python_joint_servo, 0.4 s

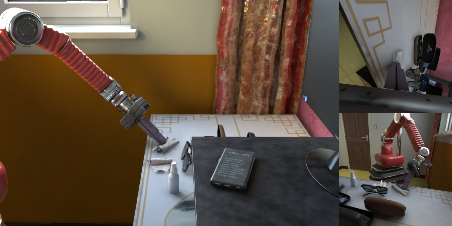R joints -85 56 82 -76 48 36, 278 719 768, 74 26 -62, 59 17 79, 2. Camera 1230 -202 1441, -65 65 -39, 71 70 -1
arm.servo_j([-1.486, 0.976, 1.434, -1.332, 0.830, 0.631])
arm.gripper.move(0.002)

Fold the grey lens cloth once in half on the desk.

arm.servo_j([-1.478, 0.980, 1.423, -1.335, 0.825, 0.624])
arm.gripper.move(0.000)
